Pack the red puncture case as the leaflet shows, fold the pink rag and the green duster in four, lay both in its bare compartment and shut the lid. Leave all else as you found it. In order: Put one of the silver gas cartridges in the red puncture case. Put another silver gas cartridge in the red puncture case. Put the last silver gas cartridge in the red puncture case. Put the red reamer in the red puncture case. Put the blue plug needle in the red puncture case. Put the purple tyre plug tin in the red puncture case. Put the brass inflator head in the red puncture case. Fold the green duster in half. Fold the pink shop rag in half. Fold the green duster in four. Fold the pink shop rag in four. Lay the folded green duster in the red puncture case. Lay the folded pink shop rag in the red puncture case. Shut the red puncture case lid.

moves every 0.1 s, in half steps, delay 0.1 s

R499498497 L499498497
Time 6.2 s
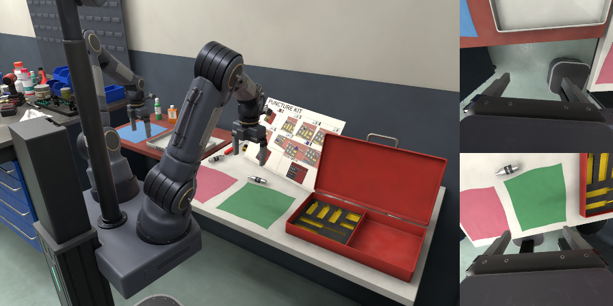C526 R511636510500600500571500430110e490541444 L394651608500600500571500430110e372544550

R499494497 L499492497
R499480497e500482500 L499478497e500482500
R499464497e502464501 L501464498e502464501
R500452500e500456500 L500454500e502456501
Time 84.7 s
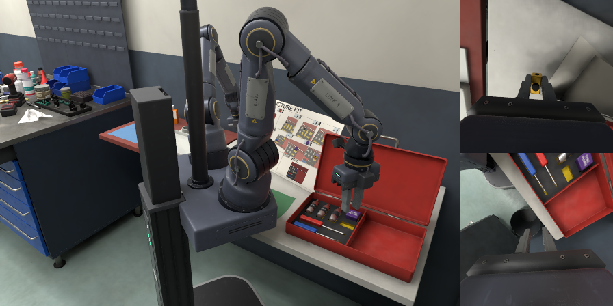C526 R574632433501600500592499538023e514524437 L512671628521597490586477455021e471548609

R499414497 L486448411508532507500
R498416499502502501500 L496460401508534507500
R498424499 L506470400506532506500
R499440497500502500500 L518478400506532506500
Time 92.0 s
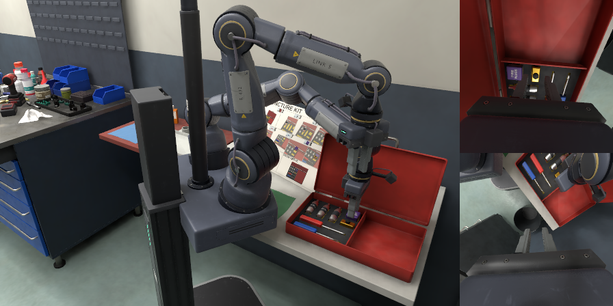C526 R574605433500600500593500536023e500522449 L593666471500600500442500419034e547578529

hold
hold
B497499504
B490497515
B481493530
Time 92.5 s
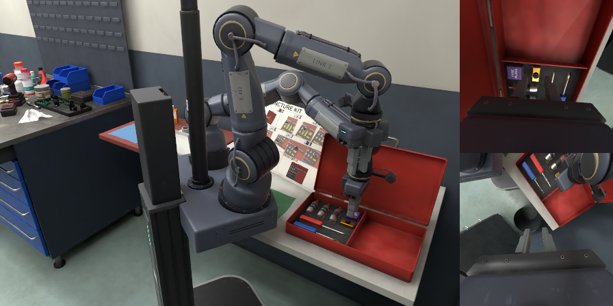C526 R574605433500600500593500536023e500522449 L592666472500600500442500419034e547578529

R494498499 B471489545
B463486556
B458484565
B455483570
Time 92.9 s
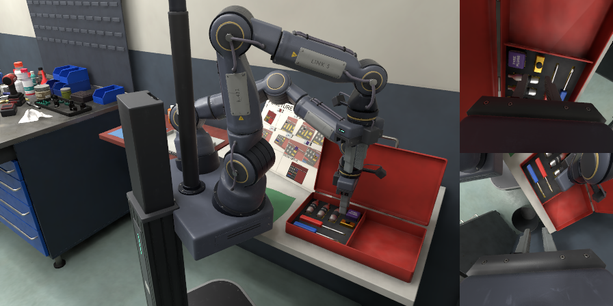C526 R571605437500600500587500550023e496522441 L584666479500600500455500411034e528578528

B456483568
B458484565
B464486557
B471489545
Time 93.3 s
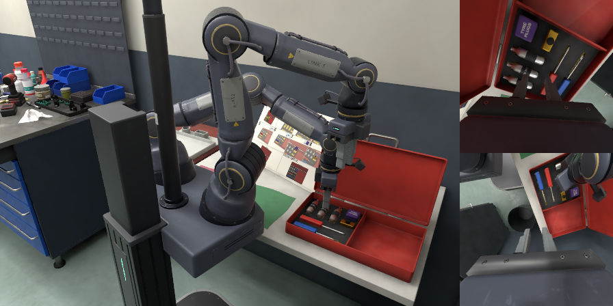C526 R568605442500600500576500565023e494522434 L573665485500600500472500404034e511578525

B480493531
B490497515
hold
hold
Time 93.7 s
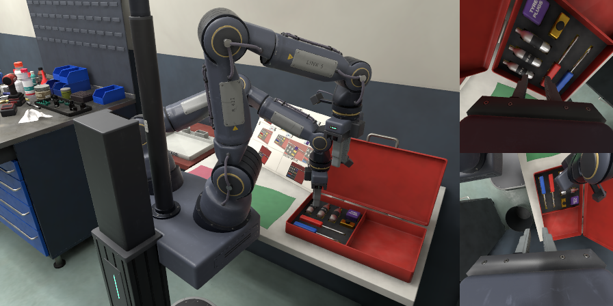C526 R566605444500600500569499572023e493522429 L566665488500600500482500402034e501578521

hold
hold
hold
hold
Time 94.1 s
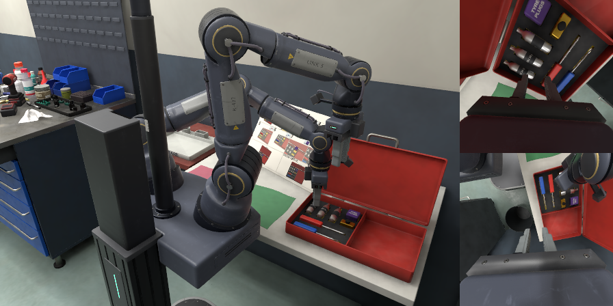C526 R566606445500600500569500572023e493522429 L567666488500600500482500402034e501578521

hold
R487516518 L482500508500504500500
R476536537500498500503 L464502519500506500500
R467554555500496500500 L445504531500510500500
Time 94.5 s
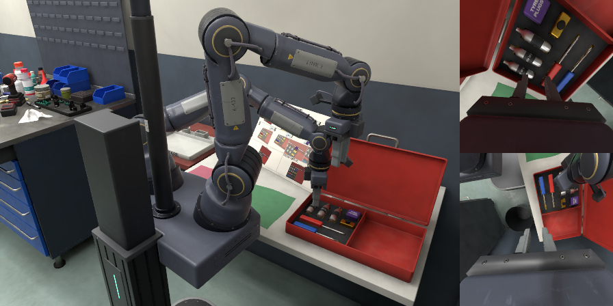C526 R565608447500600500569500572023e493522428 L564666489500600500480500402034e500576524

R461564565500496500504 L433506538500514500500
R457568568500496500500 L430506538500514500500
R460570567501494498500e554502490 L430506538500514500500
R460572567 L426506541500514500500
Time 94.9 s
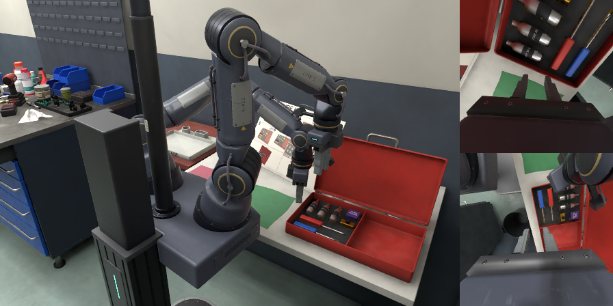C526 R558621459500600500567500574027e499522426 L552667496500600500472500404034e495569532

R460570567500496500504 L426506541500514500500
R459568569 L427508539500516500500e462480547
R461568568502496501500e676566483 L430508538499516502500
R461570568503496499500e661574529 L427506539499514502500
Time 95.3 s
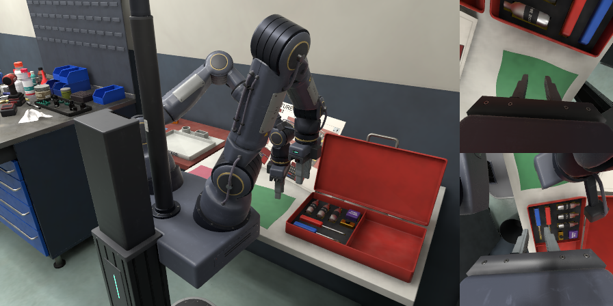C526 R549637474500600499564501577031e526528419 L536669505501600500461500408034e486563542

R459572569501496498500 L426506541500514500500
R460574567 L426508541500514500500
R462576563500498500503 L429508540502514501500
R463580562500496500500 L426510541502514501500
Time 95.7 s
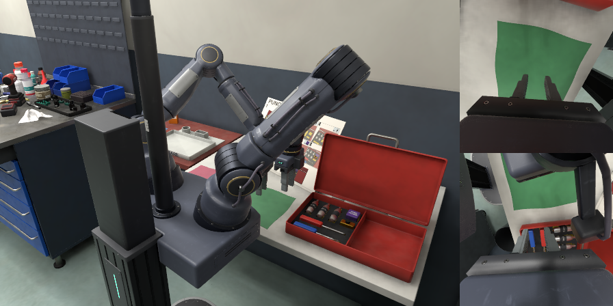C526 R541653489500600500561500579031e557544432 L521671514501600499451500413034e477558550

R467578555500496500500 L430510538500514500500
R475570539e533564583 L444510530500512500500
R485554522e523552552 L464508519
R493528508 L483504506500504500500
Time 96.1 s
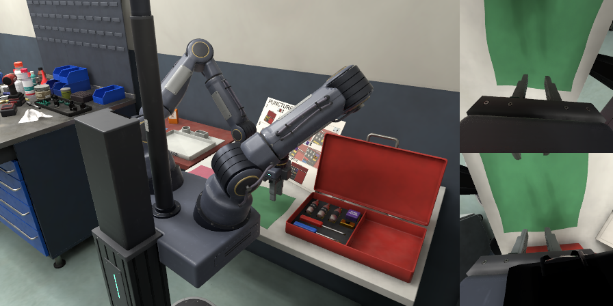C526 R534671501499600499559501580034e568559454 L507674523501600500442500418034e468555555

R497506501501498498500 L493502501
R498498499
hold
hold
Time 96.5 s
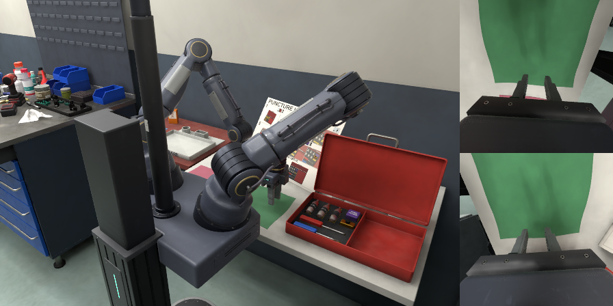C526 R534674502500600500559500581034e570563458 L505674523501600500441500420034e467555556

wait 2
R501498498 L500500500
hold
R498500499
L498498499
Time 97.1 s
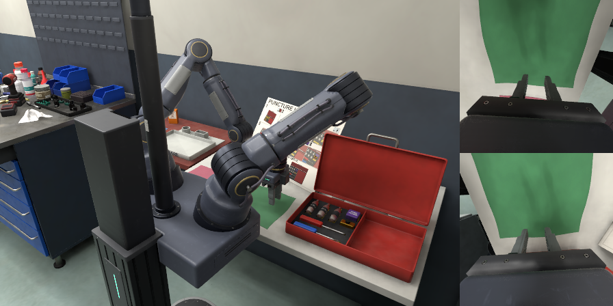C526 R534674502500600500559500581034e570563457 L505674524500600500441500420034e467555556

hold
R499506502 L499506502500498500500
R501522505 L500522504
R501534507500498500500 L501534505500498500500
R500538504 L499538502
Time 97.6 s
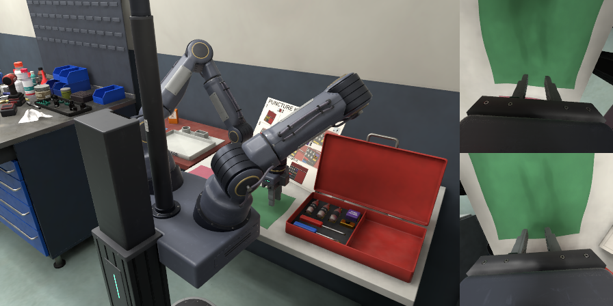C526 R534677503500600500559500581034e570565459 L505677524500600500441500419034e469556556

R500532500 L497532501
R498522499 L498522499e514520503
R497512498 L498512499
L498506499
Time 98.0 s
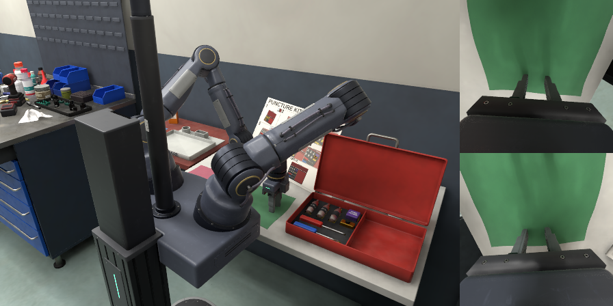C526 R534684503500600500558500581034e572570463 L505684524500600500442500419034e473561557

R498502499500500500497
hold
R498502499500500500490 L498504499500500500490
R498502499500500500490 L498504499500500500490
R498502499500500500490 L498504499500500500490
hold
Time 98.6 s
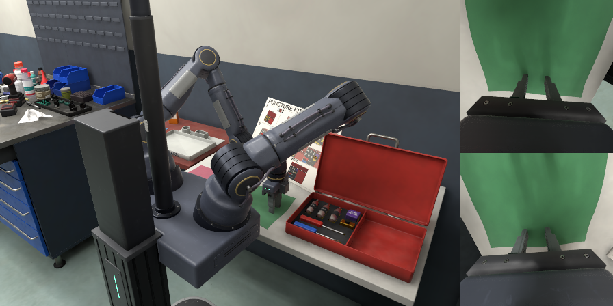C526 R534684503500600500558500582034e572570463 L505684524500600500442500419028e474561556

L498504499500498500490
R498502499500500500490 L497504501500498500490
R498502499500500500490 L497504501500500500490
R498502499500500500490 L498504499500500500491
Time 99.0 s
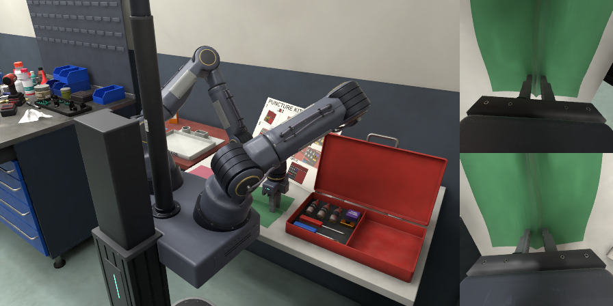C526 R534684503500600500558500582025e572570463 L505684525500600500442500418015e474561556

R498502499500500500490 L497504498500500500493
hold
R498502499500500500492 L498504499500500500495
R498502499500500500492
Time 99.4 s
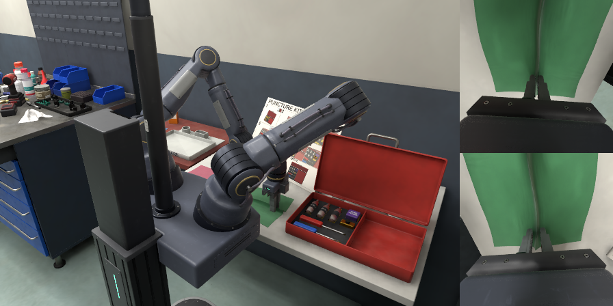C526 R534684504500600500558500582008e572570463 L505684524500600500442500418002e474561556

R498502499500500500495
hold
hold
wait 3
R498478496 L495480497
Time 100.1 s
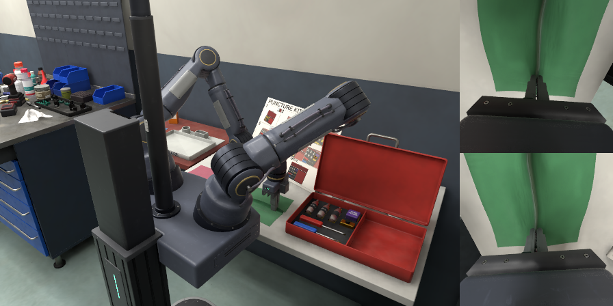C526 R534684504500600500558500582002e572570463 L506684524500600500442500418002e474561556

R496452495 L493454496
R494430494 L494430494
R493422492e480446454 L493420492
R495416493e477446448 L494416494
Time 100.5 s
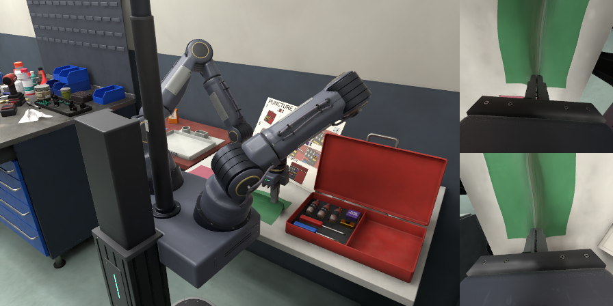C526 R534671503500600500558500582002e568560456 L505671523501600500442500418002e465553556

R498422499e476454454 L498424499
R511456518 L511458518
R525494537 L525494537
R531528547 L532526546
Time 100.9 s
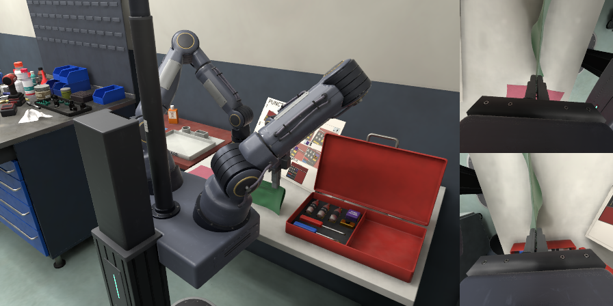C526 R535660505500600500558500582002e565554450 L506660526501600500442500418002e458548556

R530546545 L530546545
R528552539 L527552541
R527550538 L526552540
R525550537 L525552537
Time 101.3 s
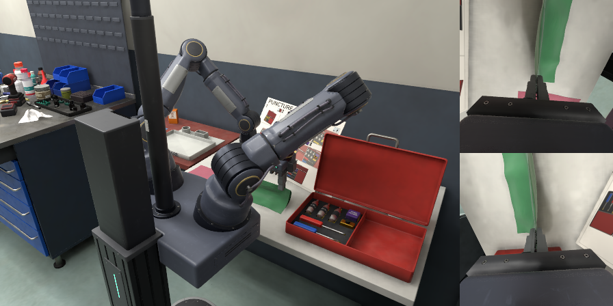C526 R542670514500600499558501582002e570563458 L513670535500600500442500418002e462556561

R525552537e518552533 L525552537e524552523
R524548534e515552530 L524548534
R520542530501500498522 L520542530500500500522
R511524518 L511524518
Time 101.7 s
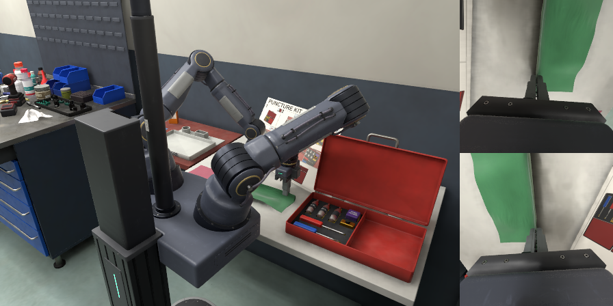C526 R548681522500600499558501582002e573573465 L519681543500600500442500418002e467566565

hold
hold
hold
hold
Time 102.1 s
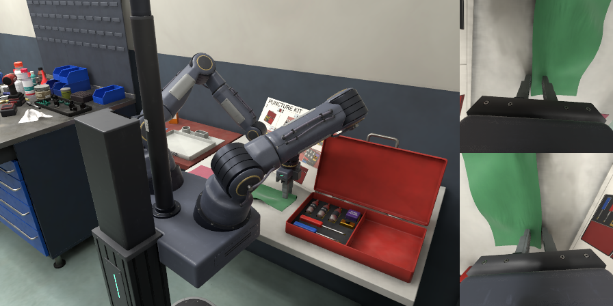C526 R549683524500600500558500582024e573576468 L520683545500600500442500418024e469569566

hold
hold
R498478499 L498480499
R494460499 L496462500
R472464505500502500500 L474464506
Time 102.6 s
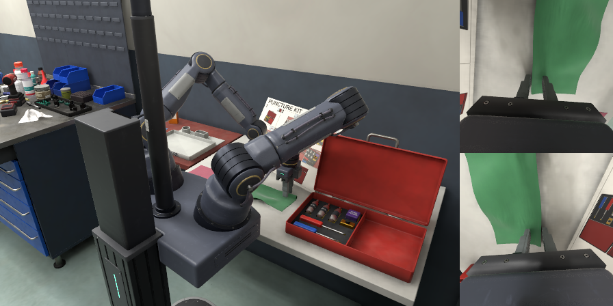C526 R549680524500600500558500582024e573575467 L520681545500600500442500418024e468568566

R449478512500502500504 L449476512500502500504
R424488521500502500500 L424486524500504500500
R403492525500504500507e474504559 L405492529500504500507
R395494527500504500500 L398496529
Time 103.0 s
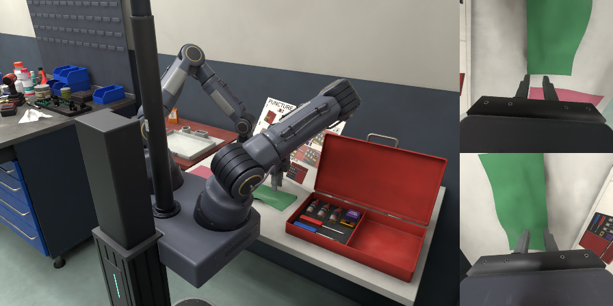C526 R536676527500600500559500581031e569571471 L507676549500600500441500419031e459561567

R396496526500504500500 L398496529500504500500
R396496526 L398494529500504500500
R396496526500504500500 L401496529500504500500e423480507
R397496527502504501500 L401496529500504500500
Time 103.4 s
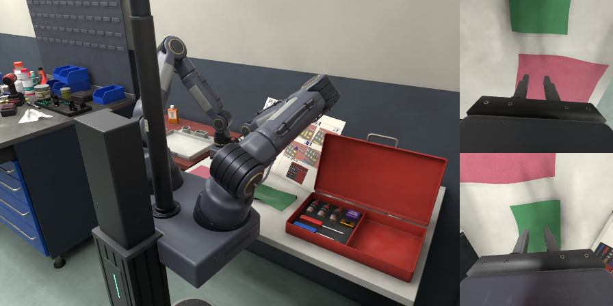C526 R513675534501600500561500579031e560571487 L485675556500600500439500421031e442554569

R398496525502504501503e446514562 L401496529500504500503
R396496526 L398496529
R401496524499502502500 L404498528499504502500
R417496520499504502500 L419498521
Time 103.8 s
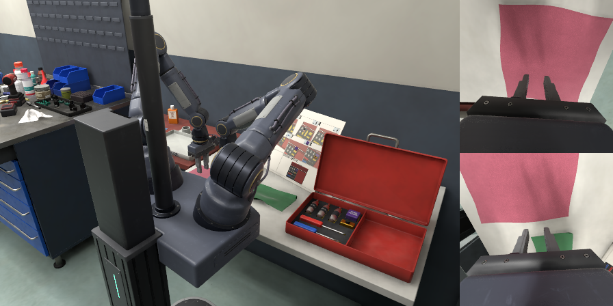C526 R491675540500600500563500577031e547573501 L463675563501600500437500423034e425549568

R439498514 L441498515502502501500
R469500505 L471498506
hold
L501498498
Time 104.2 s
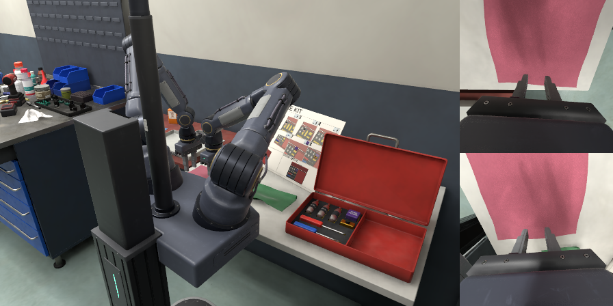C526 R480674543500600499565500576034e537575508 L452675566500600500435500424034e415547565

hold
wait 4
R502498497
L502498497
hold
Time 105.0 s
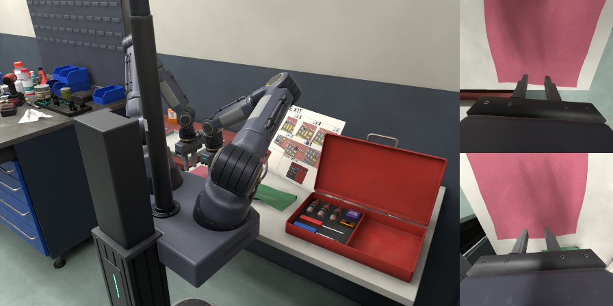C526 R480674542500600500565501576034e537575508 L453674566500600500435500424034e415547565

hold
hold
R499514495 L497514494500498500500
R498530492501498498500e500522509 L494530490
R499538493e500530512 L498538492
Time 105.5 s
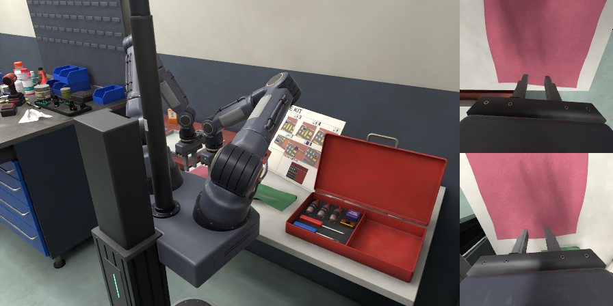C526 R480676542500600500565501576034e537575508 L452676565500600500436500423034e416548566

R500538496500498500500e499524511 L499536495
R499528497 L499526497
R499516497 L499516497
R499508497 L499508497
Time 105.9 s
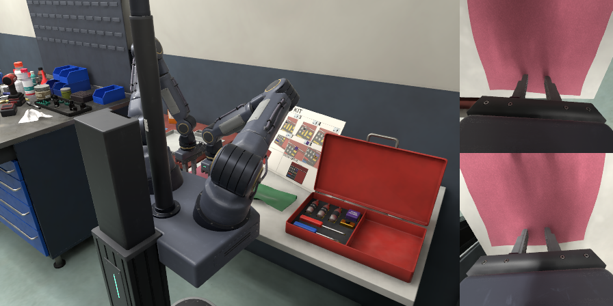C526 R480683542500600499564500577034e536580511 L452683565500600500436500423034e421553571

hold
hold
R501502498500500500490 L501502498500498500490
R501502498500500500490 L501502498500498500490
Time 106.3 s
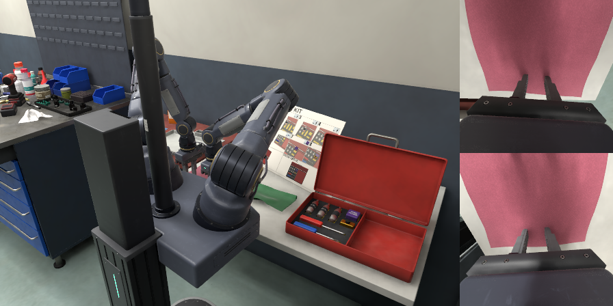C526 R480684542500600500563500577034e536581511 L452684565500600500436500423034e422554572

R500502496500500500490 L499502497500500500490
hold
L499502497500500500490
R501502498500500500490 L499502497500500500490
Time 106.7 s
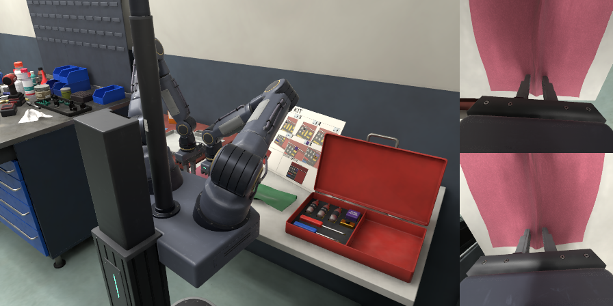C526 R480684541500600500563500577024e536581511 L452684565500600500436500423015e421554571

R501502498500500500490 L499502497500500500493
R501502498500500500490 L499502497500500500493
L498502499500500500495
R500502496500500500493
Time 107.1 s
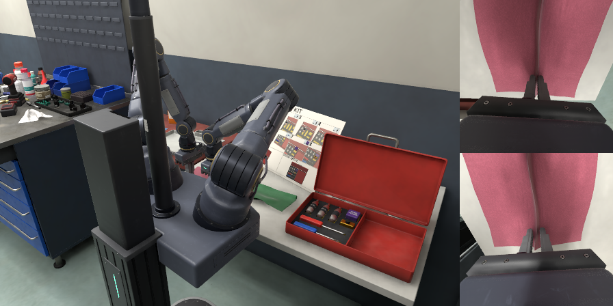C526 R480684542500600500563500577014e536581511 L452684564500600500436500423002e421554571

R500502496500500500493
R501502498500500500495
hold
hold
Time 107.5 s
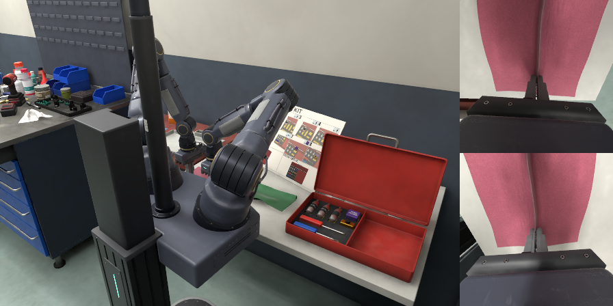C526 R480684542500600500563500577002e536581511 L452684565501600500436500423002e421554571

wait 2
R499478495 L498478496
R497452494 L496452495
R496430491 L497430494
R496420491e509458475 L496420491
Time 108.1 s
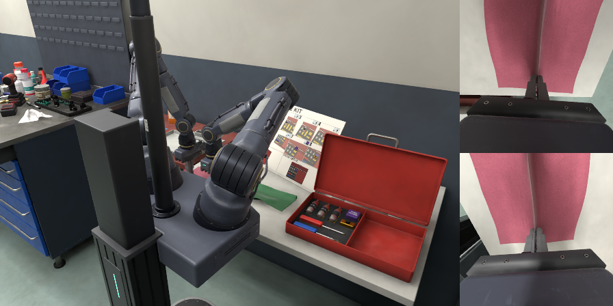C526 R479679541500600500563500577002e537577510 L452679564500600500436500423002e419549568

R496416491e510460474 L497418494
R499424497 L499424497
R516456516 L515456513
R531494534 L530494533
